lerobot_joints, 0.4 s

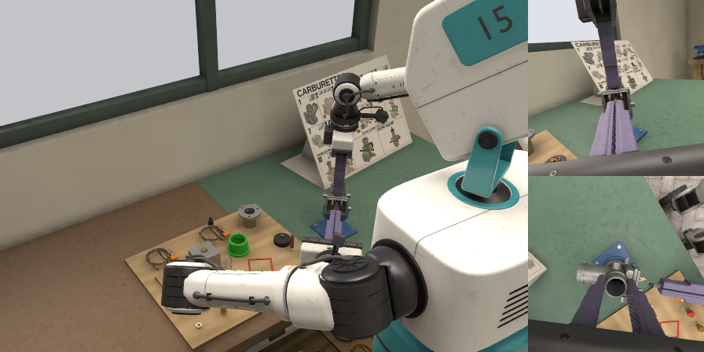R joints 113 16 -121 76 -61 74 -2, 535 -101 142, 0 0 -100, -78 62 0, 34. L joints 66 33 -116 119 -49 -61 -67, 464 -44 112, 77 -63 -4, -63 -77 0, 1. Torso joints 388. Base. Camera -355 613 914, 73 -41 -55, -49 -87 1
{"right_j1.pos": 113.5, "right_j2.pos": 16.1, "right_j3.pos": -121.1, "right_j4.pos": 75.7, "right_j5.pos": -61.0, "right_j6.pos": 74.1, "right_j7.pos": -2.4, "right_grip.pos": 27, "left_j1.pos": 65.7, "left_j2.pos": 32.9, "left_j3.pos": -116.4, "left_j4.pos": 119.3, "left_j5.pos": -49.2, "left_j6.pos": -61.1, "left_j7.pos": -67.2, "left_grip.pos": 1, "t1.pos": 387.6, "forward.pos": 0.0, "left.pos": 0.0, "turn_left.pos": 0.0}

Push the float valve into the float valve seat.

{"right_j1.pos": 113.6, "right_j2.pos": 16.1, "right_j3.pos": -121.0, "right_j4.pos": 75.7, "right_j5.pos": -60.9, "right_j6.pos": 74.1, "right_j7.pos": -2.4, "right_grip.pos": 0, "left_j1.pos": 64.6, "left_j2.pos": 30.3, "left_j3.pos": -115.1, "left_j4.pos": 116.3, "left_j5.pos": -50.1, "left_j6.pos": -62.1, "left_j7.pos": -66.8, "left_grip.pos": 0, "t1.pos": 387.7, "forward.pos": -0.1, "left.pos": 0.0, "turn_left.pos": 0.0}
